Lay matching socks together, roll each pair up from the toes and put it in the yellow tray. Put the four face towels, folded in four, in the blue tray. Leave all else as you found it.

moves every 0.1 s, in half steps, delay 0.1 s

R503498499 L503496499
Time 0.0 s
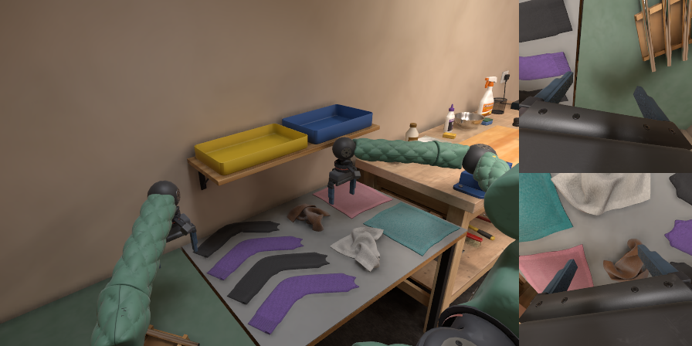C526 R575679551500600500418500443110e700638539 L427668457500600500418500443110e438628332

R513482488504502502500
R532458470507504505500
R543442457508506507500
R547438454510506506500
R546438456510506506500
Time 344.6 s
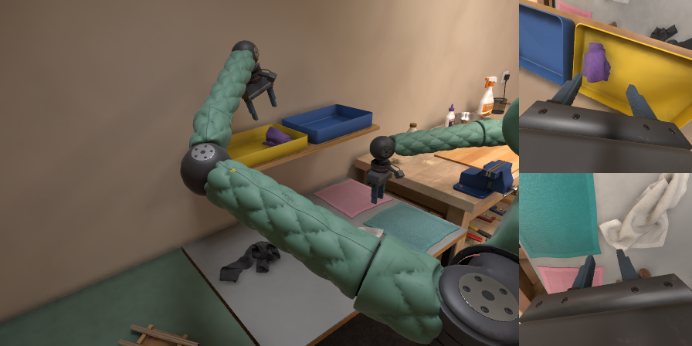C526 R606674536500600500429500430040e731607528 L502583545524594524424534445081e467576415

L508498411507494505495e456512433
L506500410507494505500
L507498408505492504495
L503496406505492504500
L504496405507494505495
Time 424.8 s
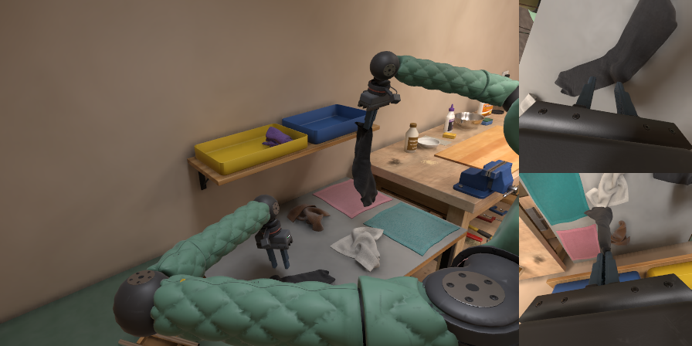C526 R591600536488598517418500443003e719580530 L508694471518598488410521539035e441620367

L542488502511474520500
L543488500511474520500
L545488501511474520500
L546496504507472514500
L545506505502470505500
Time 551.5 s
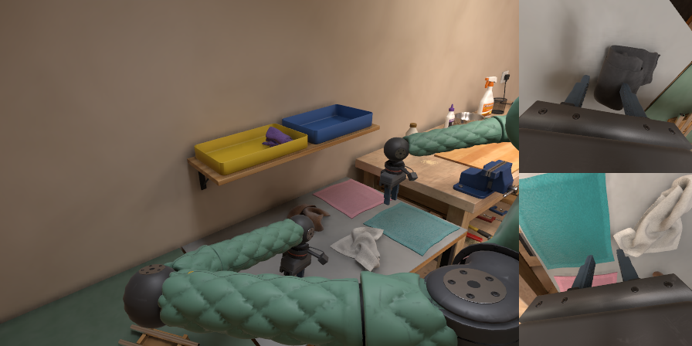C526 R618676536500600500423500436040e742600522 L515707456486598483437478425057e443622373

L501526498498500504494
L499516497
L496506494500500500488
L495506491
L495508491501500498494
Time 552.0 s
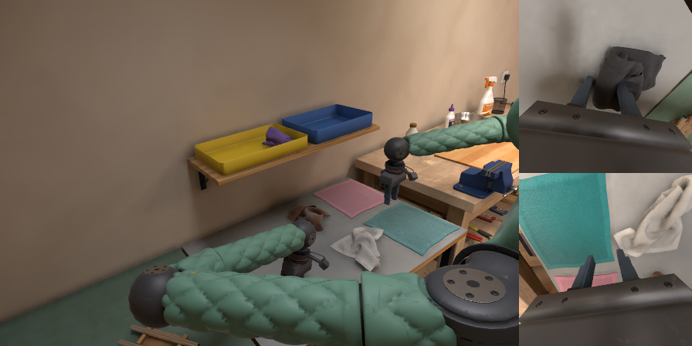C526 R619676536500600500423500436040e742600522 L515711456483597481438475426046e444624375

L495508491
L495508491500500500493
L495508491
L495510491501500498495
L495510491503500497500
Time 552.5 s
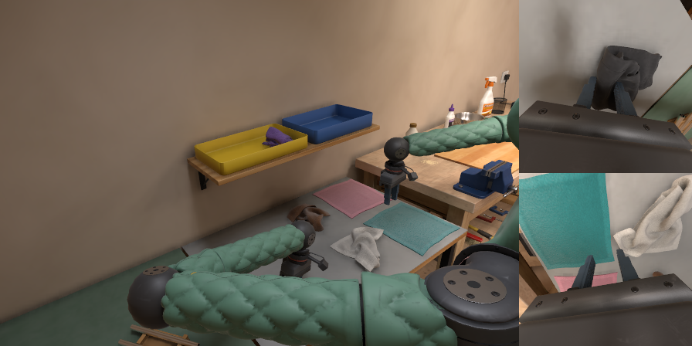C526 R618676536500600500423500436040e742600522 L514711455483596480438473426035e443624374

L495510491506500496494
L495510491506500496500e495502485
L495510491505500493494
L495510491505502493500
L495512491506500496493
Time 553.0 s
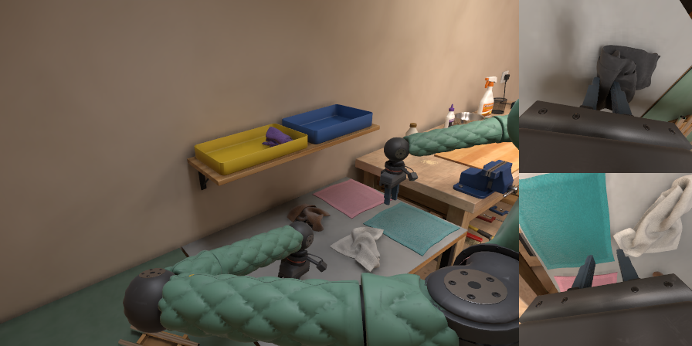C526 R618676536500600500423500436040e742600522 L513711454485597482438476425022e442623371

L495510491506500496500
L495510491506500496492
L495512491504500495500
L495512491504500495492
L494510489504500495492
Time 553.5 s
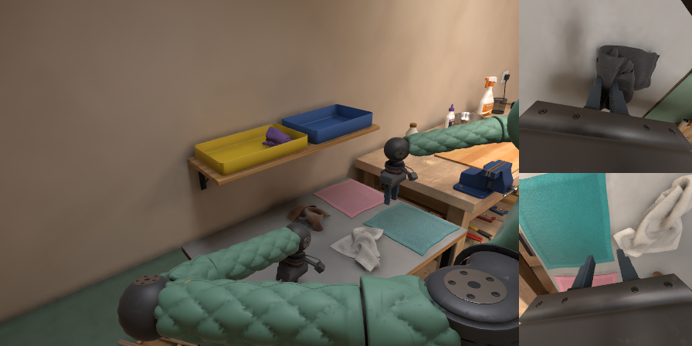C526 R618676536500600500423500436040e742600522 L512711453487598486437481425016e441623367

L494510489506500496493
L495510491503500497494
L497510492501500498494
hold
hold
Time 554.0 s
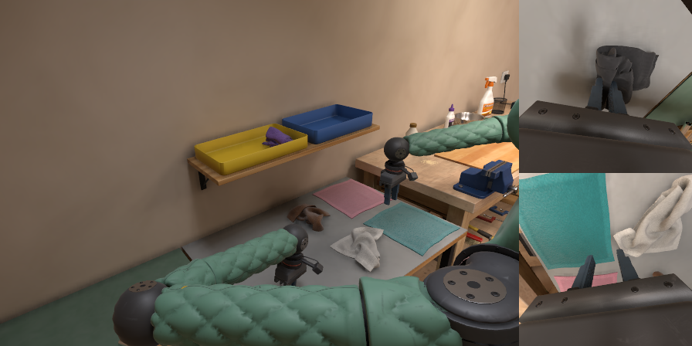C526 R618676536500600500423500436040e742600522 L511710452490599488436485424013e441624363

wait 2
L496502490509498493500
L494494487519496486500
L493486486522496483500
L494482487522496483500
L496478490522494483500
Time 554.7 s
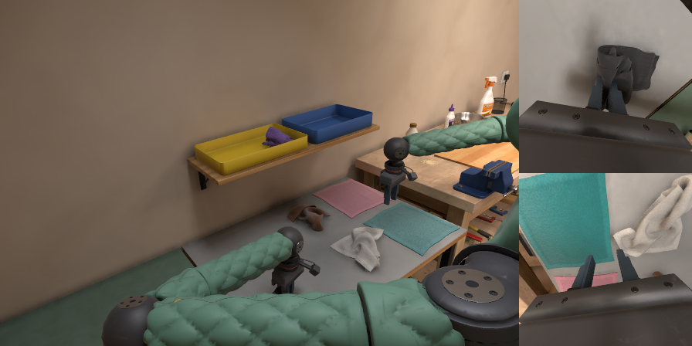C526 R618676536500600500423500436040e742600522 L511709451498600498437497422012e439624353

L497476490523494481500
L495476485522496483500
L491480479524496484500e500492420
L490480477525496482500e504496415
L488480476525496482500e507496414
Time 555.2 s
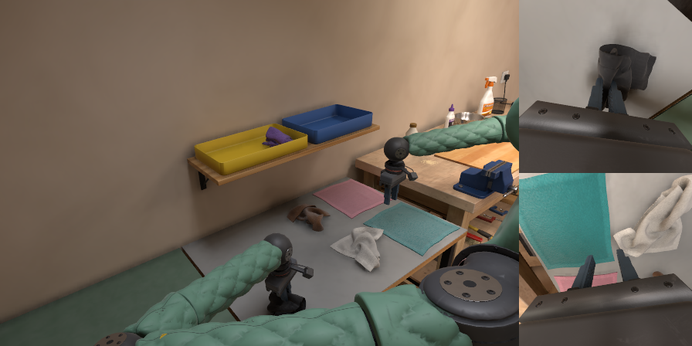C526 R618676536500600500423500436040e743600522 L509703448512598518442521421012e438623332

L490482477522494483500
L488482476524494484500
L488490471527494481500
L485500464530494480500
L482504460532494479500
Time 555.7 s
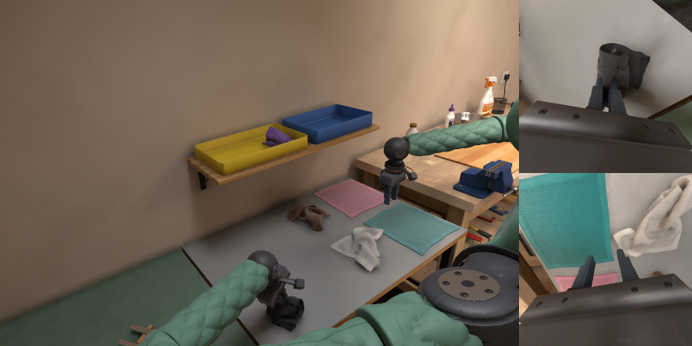C526 R618676536500600500423500436040e742600522 L506699441526588539451547426011e441622308

L483502461532494480500
L484506465528494483500
L487512473522496487500
L488516476518496488500
L491516475517496490500
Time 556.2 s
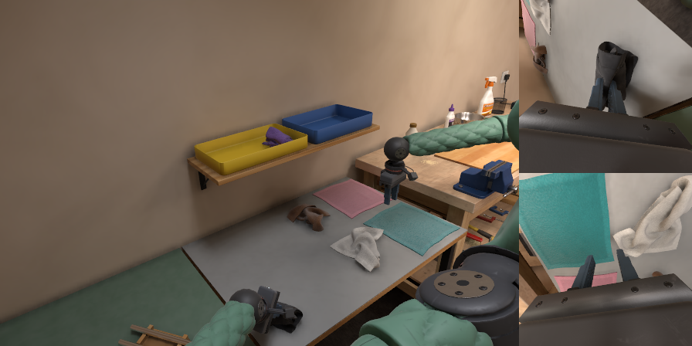C526 R618676536500600500423500436040e742600522 L502701432536570561464571440011e448620285

L492512477514498493500
L493508480511498494500
L494506483509498495500
L494508483508498497500
hold
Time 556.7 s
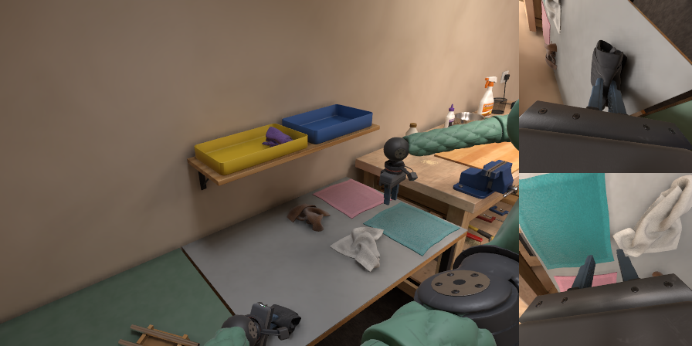C526 R618676536500600500423500436040e742600522 L499705427539560570470580447011e452619277

L499500497503500499500
hold
L503498499
hold
hold
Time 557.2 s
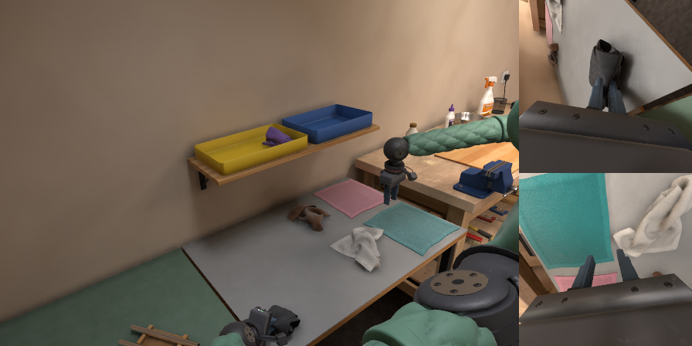C526 R618676536500600500423500436040e742600522 L498706426539558571471581449011e452619276

L504496500
L504494500
L504496500
hold
hold
hold
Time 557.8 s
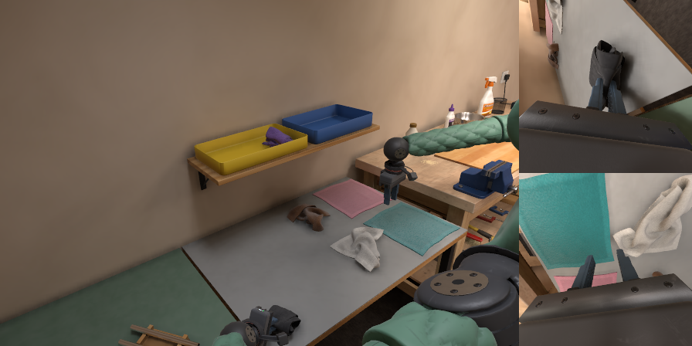C526 R618676536500600500423500436040e742600522 L498706426539558571471581449011e452619276

L504498502500500500510
L506498507500500500514
hold
hold
hold
L503496499500500500505
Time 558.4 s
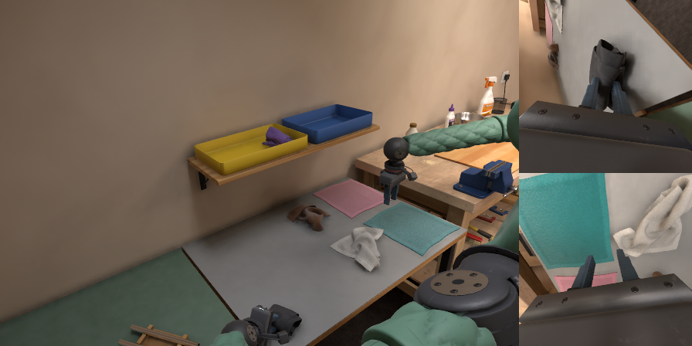C526 R618676536500600500423500436040e742600522 L499706427539559571471581449025e452619277

hold
L503496499500500500505
hold
L501496498
L496496490
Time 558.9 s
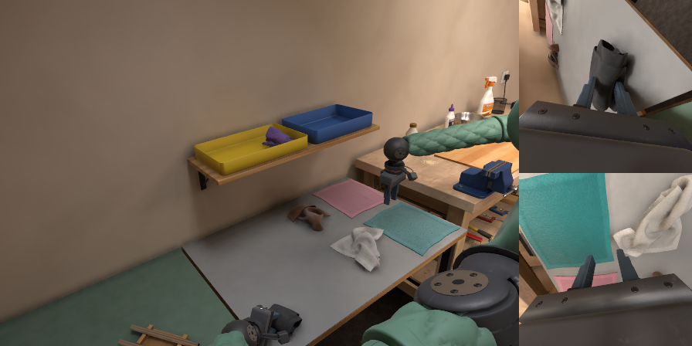C526 R618676536500600500423500436040e742600522 L499706427540559571472581449035e452619277

L490494481499500502500
L488494476
L489494474497500501503
L489494474
L490494477497500501500
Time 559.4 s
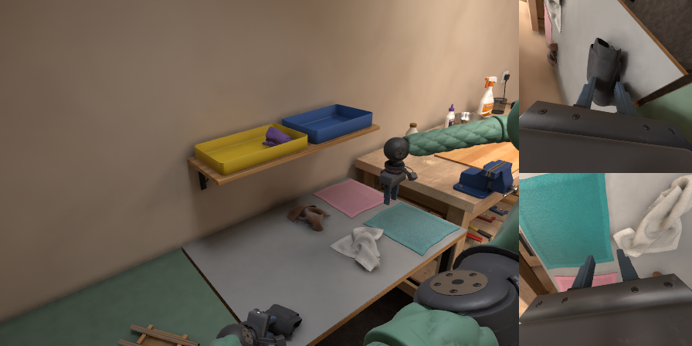C526 R618676536500600500423500436040e742600522 L496705422539560570471580448038e454616272

L488496476
L490492477497500503506
L498482488488502508500
L504468502478502513506
L506462511472502515500
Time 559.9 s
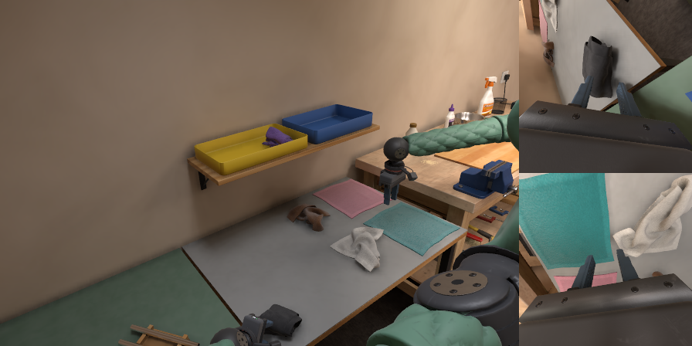C526 R618676536500600500423500436040e742600522 L494703417538564567469577445044e457613267

L504462510472500517506
L507462509472500517500
L507462509472502517513
L511476515472502517500
L514490523468502520514e456518597
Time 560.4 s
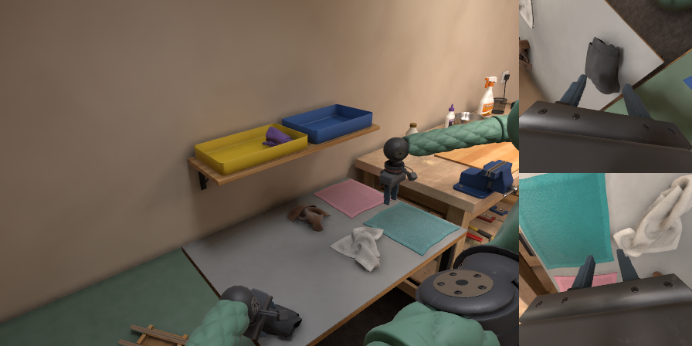C526 R618676536500600500423500436040e742600522 L495694419528583548458556428069e453615274

L517500528466502519500
L517498528466504521514
L517498526466504521500
L517496526468502520514
L518496525468502520500
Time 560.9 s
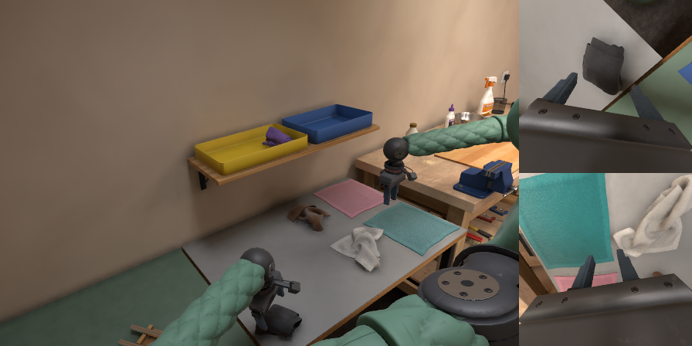C526 R618676536500600500423500436040e742600522 L499693426512597520449524417097e443619301

L519496523468502520500
L511494515480502513500
hold
hold
L500498496
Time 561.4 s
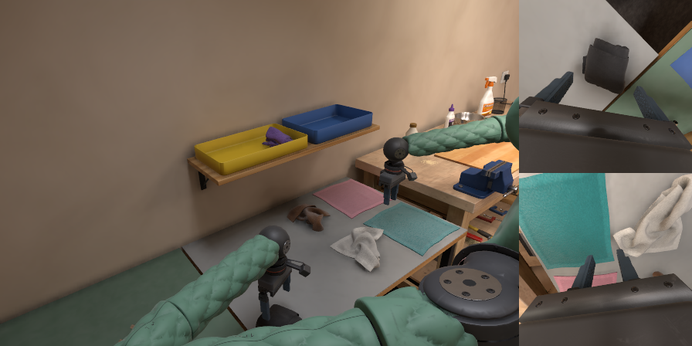C526 R618677536500600500423500436040e742600522 L502693431500600500447500415110e439621323

hold
hold
L498500499
hold
L499498497
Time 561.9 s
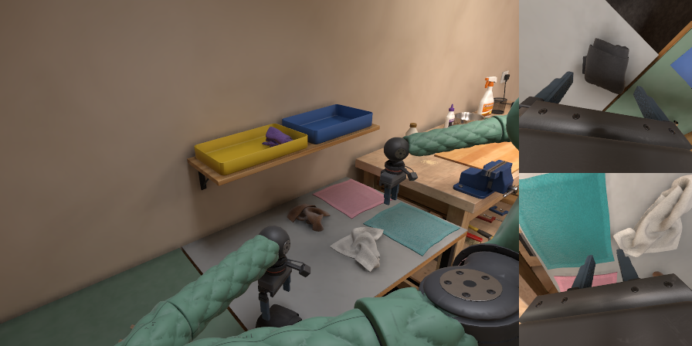C526 R618676536500600500423500436040e742600522 L501693431500600500447500415110e439621323

hold
hold
hold
L502518501500498500500e498504514
L501536503
L501544503500498500500
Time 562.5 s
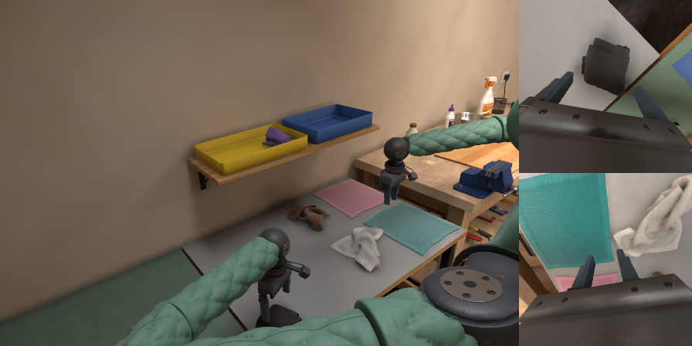C526 R618676536500600500423500436040e742600522 L501696432500600500447500415110e439621323

L501544503
L502542501
L504536502
L504534500
L502532501
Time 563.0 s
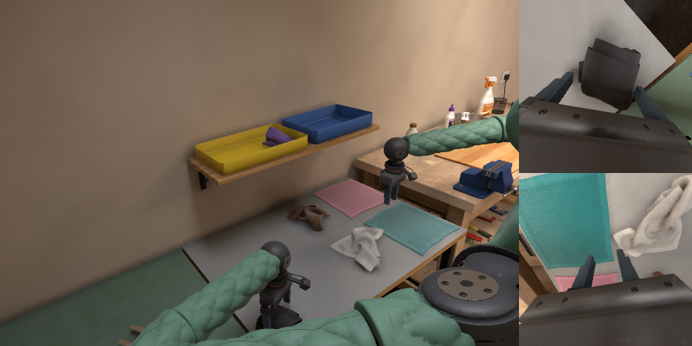C526 R618676536500600500423500436040e742600522 L502707433500600500448500415110e439626326

L504524506
L508516512
L507514509e499506523
L503512503502498501492
L501506498
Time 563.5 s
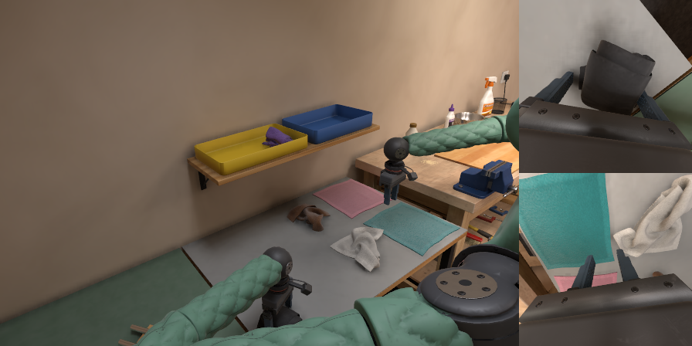C526 R618676536500600500423500436040e742600522 L503713435500600500448500415110e439630329

L500504496501500498484
L500504496
L500504496501500498490
L500504496
L500504496503500499493
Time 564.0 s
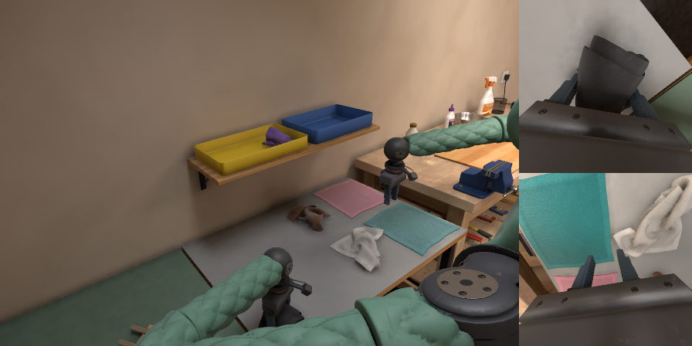C526 R618676536500600500423500436040e742600522 L503713434500600499448499414085e439629330

L498502495
L498504495503500499492
hold
L500502496
L500502496501500498492
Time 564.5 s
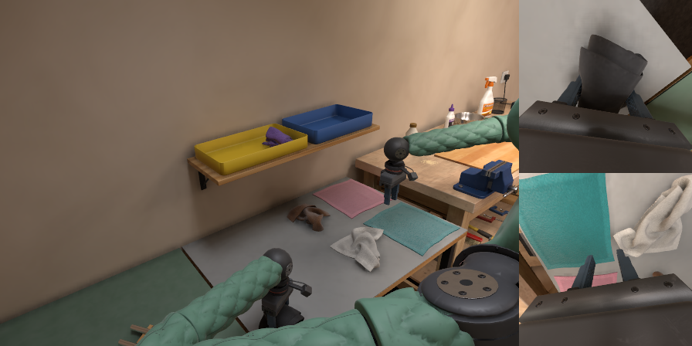C526 R618676536500600500423500436040e742600522 L502713434499600500448500414070e439629329

hold
hold
hold
L500502496501500498492
hold
hold
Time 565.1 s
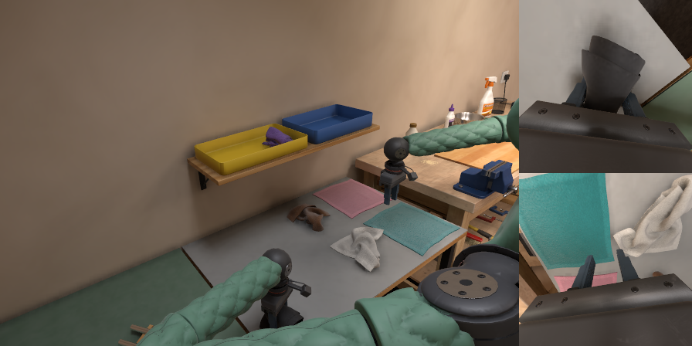C526 R618676536500600500423500436040e742600522 L502713433500600500448500414054e439629328

hold
L500500496500500500493
hold
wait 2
L500500496501500498492
hold
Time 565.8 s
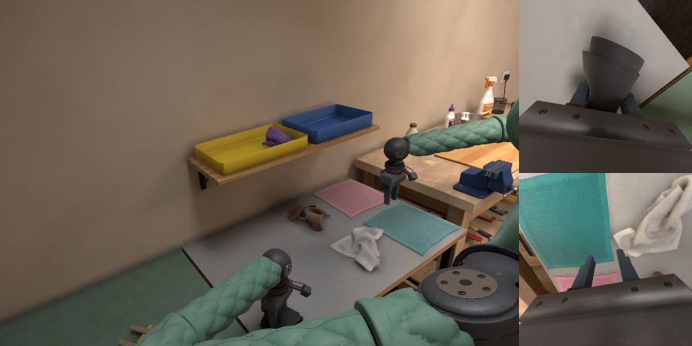C526 R618676536500600500423500436040e742600522 L502713433500600500448500414048e439629328

hold
hold
L500500496502500501492
hold
L500500496500500500500
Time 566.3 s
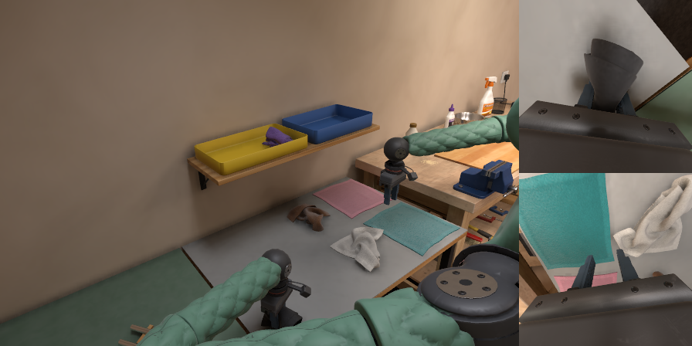C526 R618676536500600500423500436040e742600522 L502713433500600501448501414032e439629327

hold
L499498497500500500492
hold
L500498496
hold
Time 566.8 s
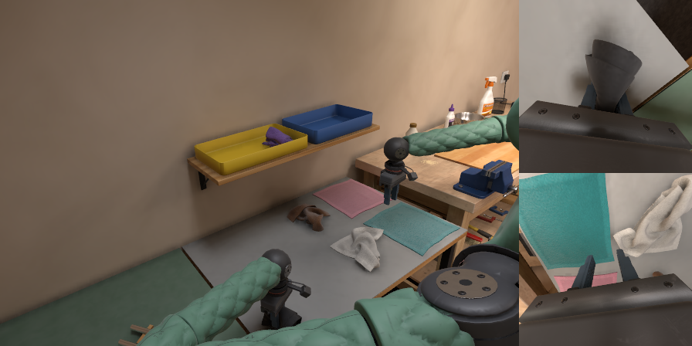C526 R618676536500600500423500436040e742600522 L502713433500600501448500414026e439629327

L499498497500500500490
hold
L501500498
hold
L501498498500500500490
L501498498500500500490
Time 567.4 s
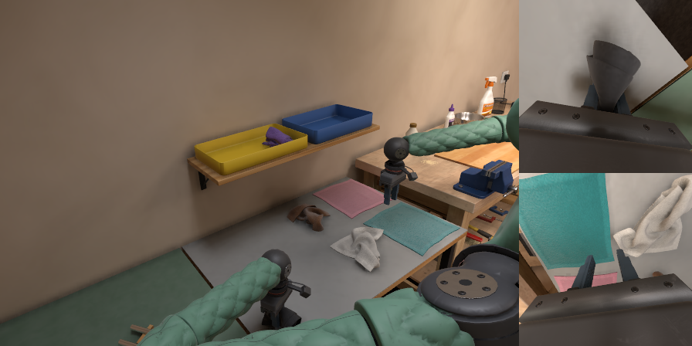C526 R618676536500600500423500436040e742600522 L502713433500600500448500414021e439629327

L501500498500500500491
L501500498500500500491
L501498498500500500491
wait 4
L500492500
L501484503
L501478503
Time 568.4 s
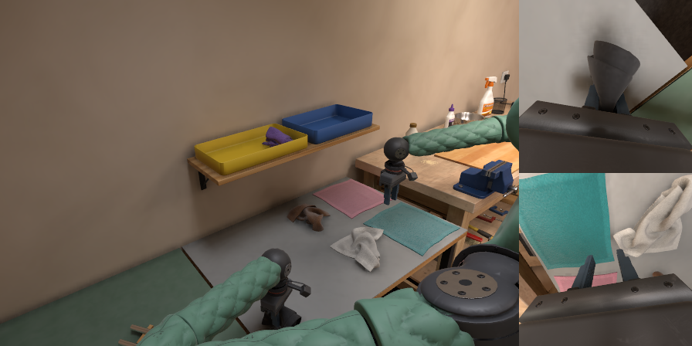C526 R618676536500600500423500436040e742600522 L502712433500600500449500414019e439629327

L501478503
L501478503
L503478503
L501486503
L500494500
